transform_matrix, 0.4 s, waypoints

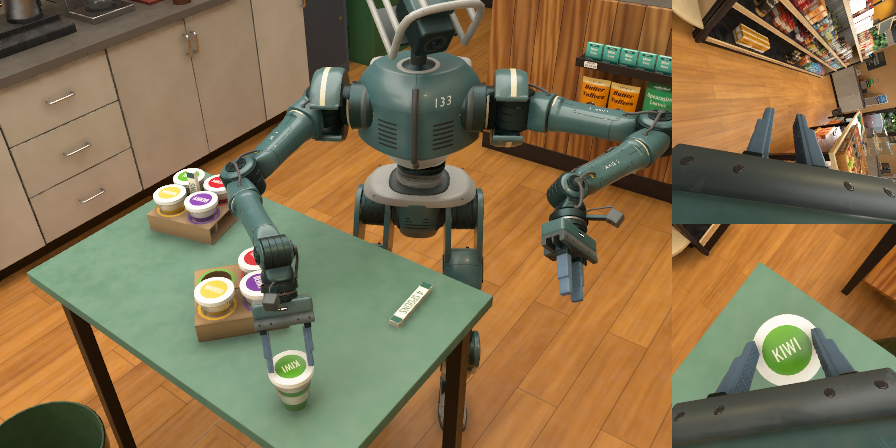R 691 -191 114, 49 17 -85, 34 -94 1, 64. L 586 307 239, 91 -1 -41, 31 -66 69, 24. Base. Camera 1524 92 1048, -80 -17 -58, -16 98 -6
right matrix: 0.802 0.336 0.493 0.691 0.289 -0.942 0.171 -0.191 0.522 0.005 -0.853 0.114; gripper: 0.064
left matrix: 0.277 0.305 0.911 0.586 0.752 -0.660 -0.008 0.307 0.598 0.687 -0.413 0.239; gripper: 0.024
base: 0.000 0.000 0.000

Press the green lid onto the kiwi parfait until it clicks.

right matrix: 0.812 0.336 0.477 0.692 0.293 -0.942 0.165 -0.191 0.505 0.006 -0.863 0.112
left matrix: 0.279 0.307 0.910 0.588 0.752 -0.660 -0.008 0.307 0.598 0.686 -0.415 0.238
